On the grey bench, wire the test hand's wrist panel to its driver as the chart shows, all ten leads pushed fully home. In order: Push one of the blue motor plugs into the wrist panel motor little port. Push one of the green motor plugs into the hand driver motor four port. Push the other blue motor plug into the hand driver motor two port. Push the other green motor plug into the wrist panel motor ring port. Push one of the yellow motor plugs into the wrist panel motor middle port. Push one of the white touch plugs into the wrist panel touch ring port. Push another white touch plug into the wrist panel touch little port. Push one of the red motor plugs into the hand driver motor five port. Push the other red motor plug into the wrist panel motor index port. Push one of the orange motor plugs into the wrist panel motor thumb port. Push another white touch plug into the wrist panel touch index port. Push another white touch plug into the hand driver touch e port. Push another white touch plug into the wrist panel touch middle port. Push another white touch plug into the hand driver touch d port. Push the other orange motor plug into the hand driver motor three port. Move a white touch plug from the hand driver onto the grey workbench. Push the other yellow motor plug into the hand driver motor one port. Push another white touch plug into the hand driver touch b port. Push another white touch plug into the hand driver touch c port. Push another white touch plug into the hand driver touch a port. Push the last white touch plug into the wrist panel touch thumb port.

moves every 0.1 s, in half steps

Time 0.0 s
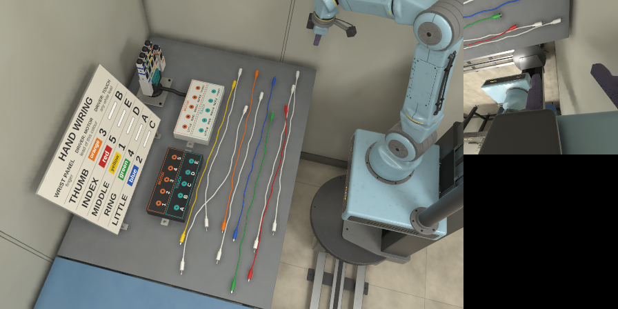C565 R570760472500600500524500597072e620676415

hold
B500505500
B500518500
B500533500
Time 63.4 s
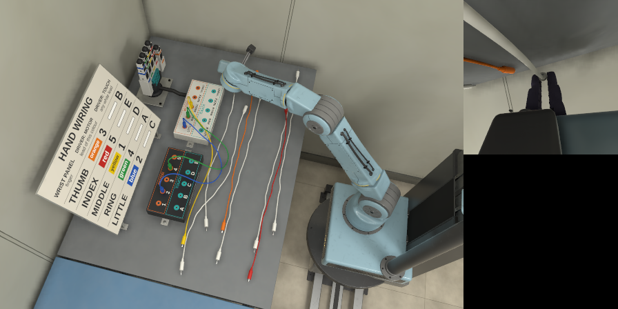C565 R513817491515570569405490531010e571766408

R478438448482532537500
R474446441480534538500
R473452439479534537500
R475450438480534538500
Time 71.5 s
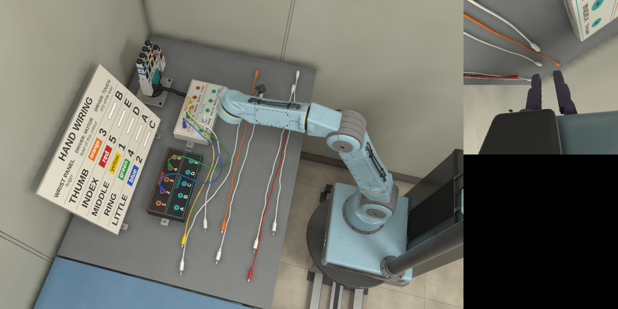C565 R512802439516581556422476558019e581751386

R522530515517468461500
R518538513518470463500
R512546509515474469500
R504548503512480475500
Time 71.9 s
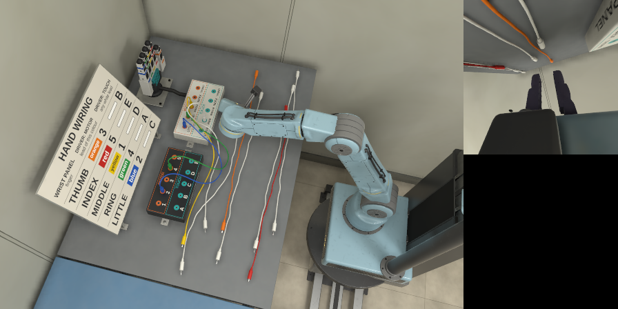C565 R516809442523569569408492538019e580752384

R501536502507488484500
R500518500
hold
hold
hold
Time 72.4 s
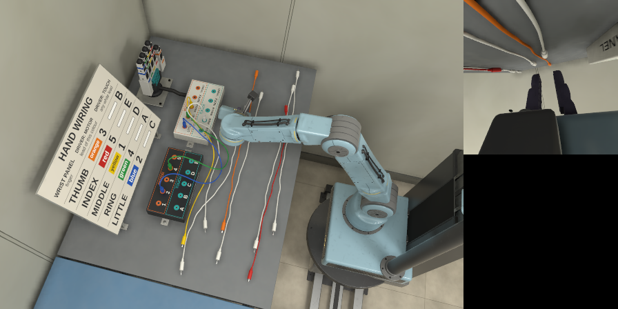C565 R516815442523564573405500531019e578753384

hold
R502512512
R506522527500502500500
R507528533499504498500
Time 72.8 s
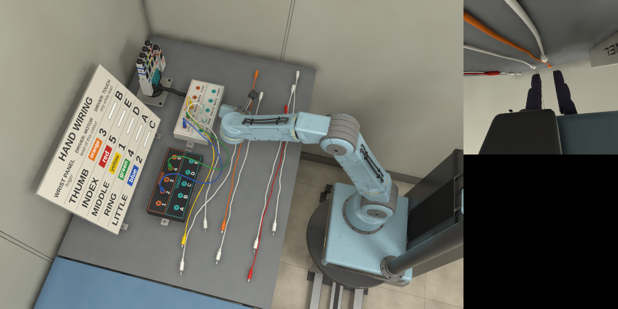C565 R517818445524564573405500532019e577754385

R507528533500504500500
R505528525
R505524513
R503522505
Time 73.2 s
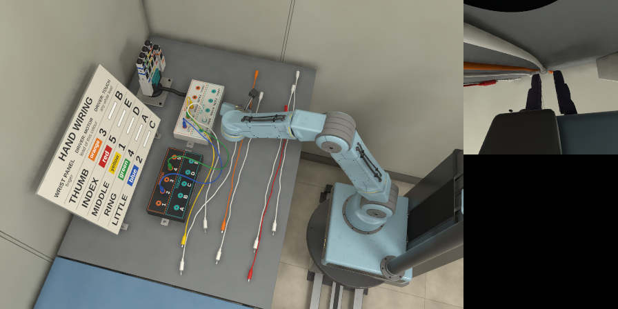C565 R518823450525564572406500533019e575756388

R501518502
R498512501
hold
R500506500499500498481
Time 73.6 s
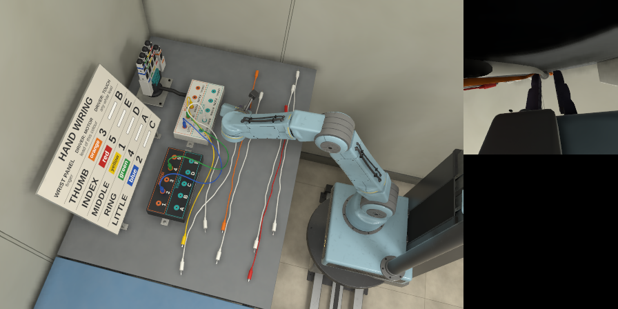C565 R518825450525564573406500533019e574756388

hold
R500506500498500501500
hold
hold
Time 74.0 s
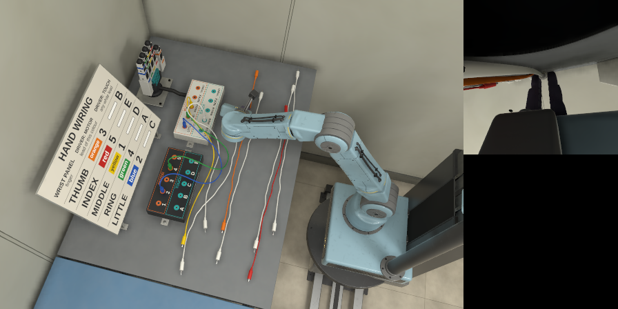C565 R518825450525564572406500533010e574756388

hold
hold
hold
R500482500497506506500e511496508
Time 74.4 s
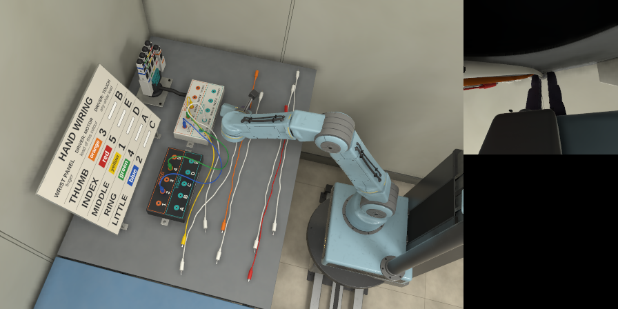C565 R518825450525564573406500533010e574756388

R496458497493514516500e520488507
R488436491488522527500e521486505
R476432481485528536500
R469436476485530538500
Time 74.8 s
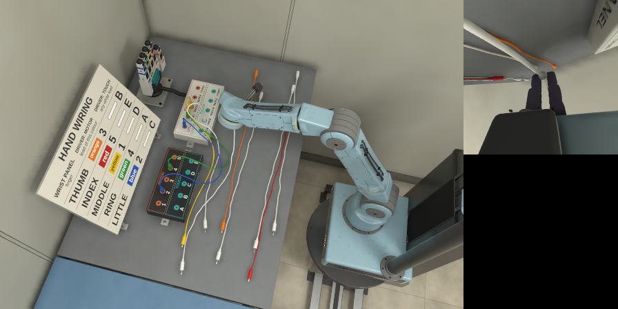C565 R514811447522575562415483550010e578754389

R464446472482530537500
R461450471483532539500
R462452473483532539500
R459450472483532539500
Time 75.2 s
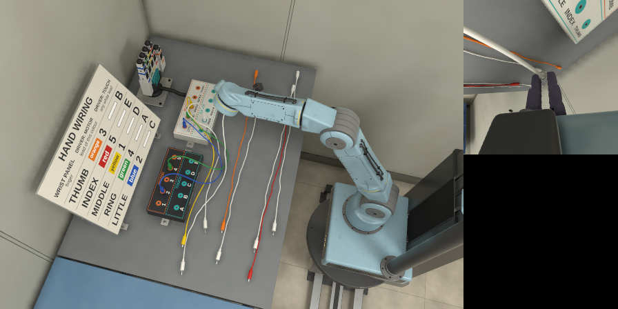C565 R507802442513586549434470569010e578754390

R460450474483532539500
R459456472483530539500
R462464473483530539500
R459474472483532539500
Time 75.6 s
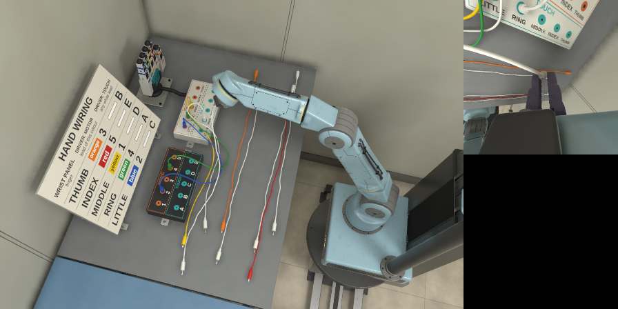C565 R497791435494593536466464587010e577755391

R459482472483532539500
R459492472485530538500
R459496472485530538500
R459500472483532539500
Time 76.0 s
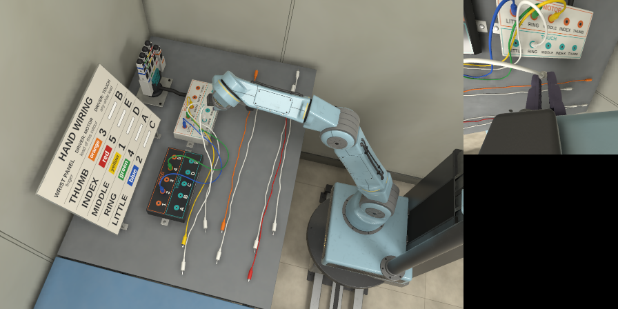C565 R489790430476593529494469595010e578754390

R460498474483532539500
R459498472484532541500
R460502474485530538500
R467520477485530538500
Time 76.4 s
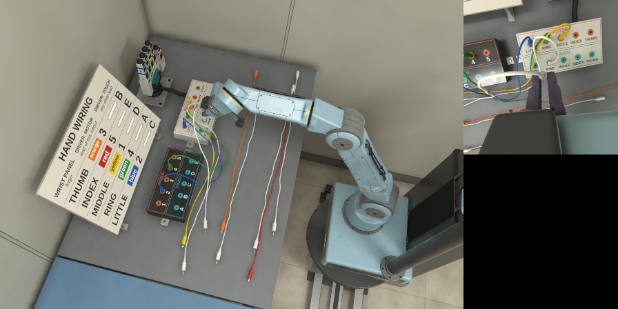C565 R480790424457586526524483596010e581752388

R472542483485528536500
R484564491489522529500
R494572497491516521500
R499560498495508512500
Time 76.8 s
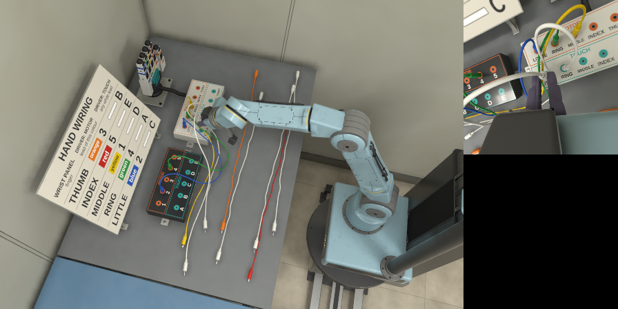C565 R476803422442577528543500590010e584750386

R500546500
R501524502500502500500
hold
hold
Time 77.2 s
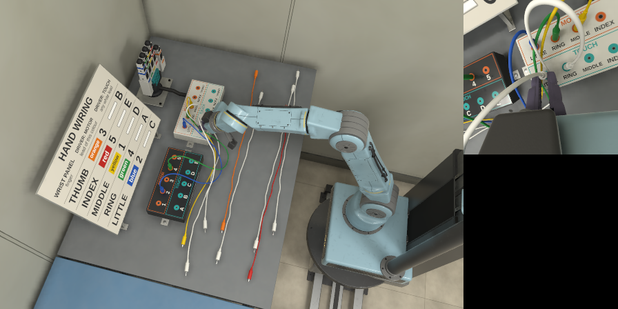C565 R476808422442576528544500590010e583750385

hold
hold
hold
hold
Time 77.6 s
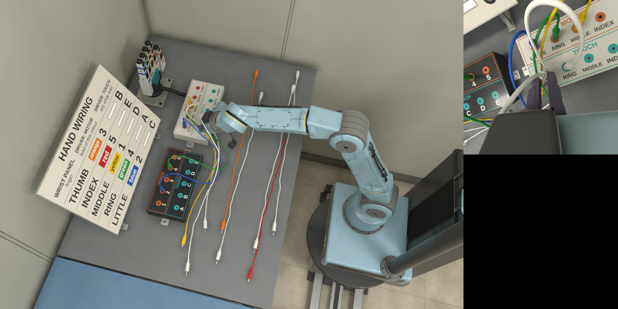C565 R476808422442577528544500590010e583750385

hold
R493500492
R489502483
R487506480
R488508482
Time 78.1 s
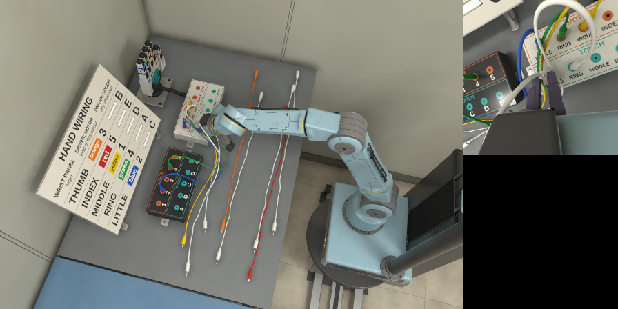C565 R474808419442577528544500590010e581751384

R491508489
R497506495
R506504506
R511504517
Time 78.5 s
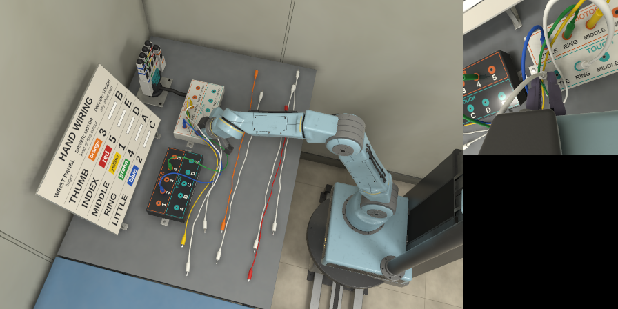C565 R474810418442577528544500590010e581751384

R514500522
R515500524
R516500525
R513500520
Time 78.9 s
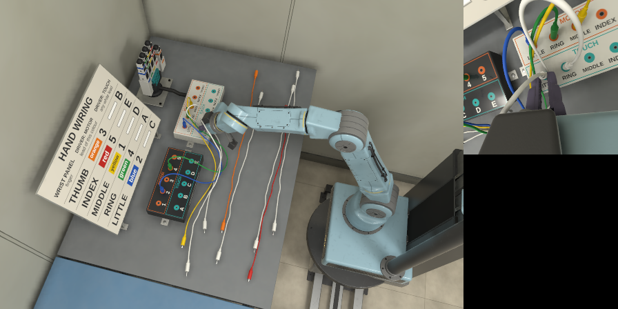C565 R477810423442577528544500590010e583750386

R507500508
R497500495
R491500489
R491500487
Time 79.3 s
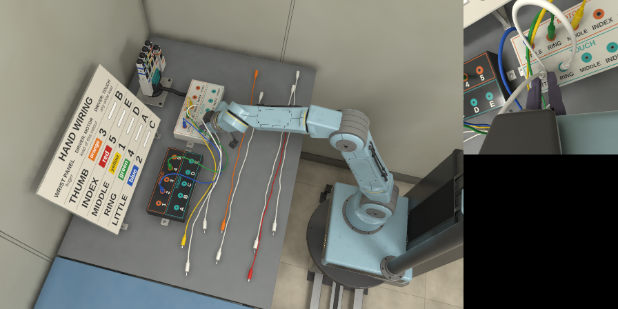C565 R477810423442577528544500590010e583750386

hold
R498500496
R500502500
R500506500
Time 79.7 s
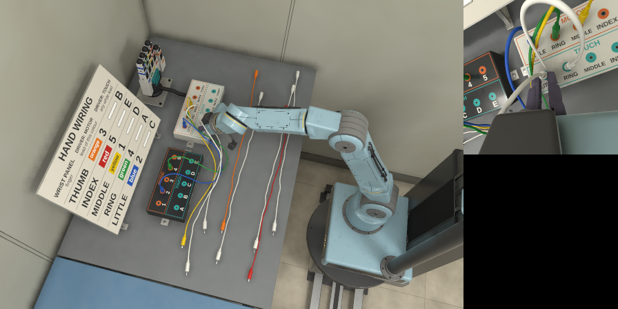C565 R476810422442577528544500590010e582751385

R500508500
R500508500
hold
hold
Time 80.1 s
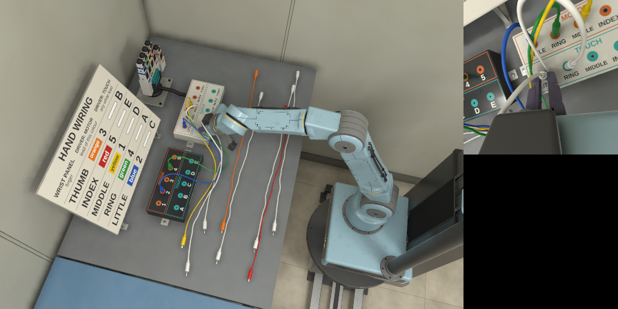C565 R476811422442576528544500590010e582751385

hold
R498512501
R498520501
R498528501
R498528501
